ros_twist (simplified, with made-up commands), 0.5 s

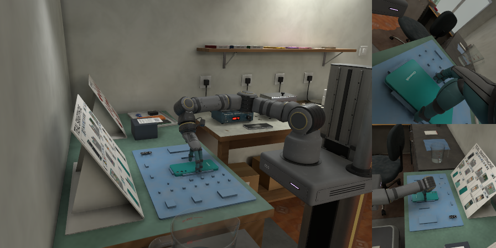R 473 -73 26, 3 0 -100, 1 100 0, 79, tips 13 -6 104, 17 85 105, 3 86 106. Base. Camera 804 749 452, -32 -90 -30, -94 33 1

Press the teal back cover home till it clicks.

twist: {linear: {x: 0.000, y: 0.001, z: 0.024}, angular: {x: 0.02, y: 0.02, z: 0.00}}
gripper: {position: 0.080}
thumb: {thumb_x: 0.000, thumb_y: 0.000, thumb_z: 0.000}
index: {index_x: 0.000, index_y: 0.000, index_z: 0.000}
middle: {middle_x: 0.000, middle_y: 0.000, middle_z: 0.000}
cmd_vel: {linear: {x: 0.000, y: 0.000}, angular: {z: 0.000}}
